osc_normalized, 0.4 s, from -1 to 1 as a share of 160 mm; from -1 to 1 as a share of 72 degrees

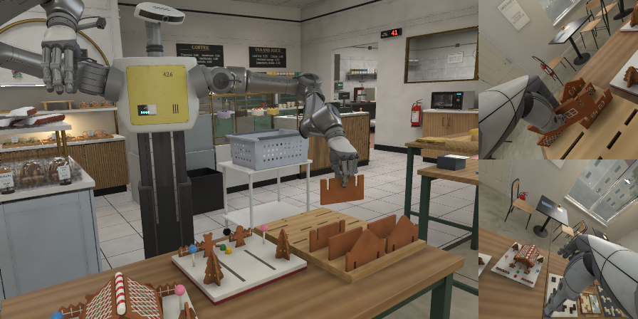R 603 -199 1323, 0 0 -100, 100 0 0, 104, tips 9 -10 133, 25 112 135, 7 113 135, -11 113 131. L 522 542 1006, 6 3 -100, -100 -4 -6, 0, tips 17 -40 134, 18 -59 135, 7 -49 68, -11 -47 60. Base. Camera 1492 -14 1298, -96 22 -19, 23 97 -4

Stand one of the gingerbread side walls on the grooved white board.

[0.002, 0.000, -0.001, 0.000, 0.000, 0.000, -1.00, 0.000, 0.000, 0.000, 0.000, 0.000, 0.000, 0.000, 0.000, 0.000, 0.000, 0.000, 0.000, 0.130, -0.650, 0.092, 0.017, -0.005, -0.356, 0.99, 0.000, 0.000, 0.000, 0.000, 0.000, 0.000, 0.000, 0.000, 0.000, 0.000, 0.000, 0.000, 0.000, 0.000, 0.000]
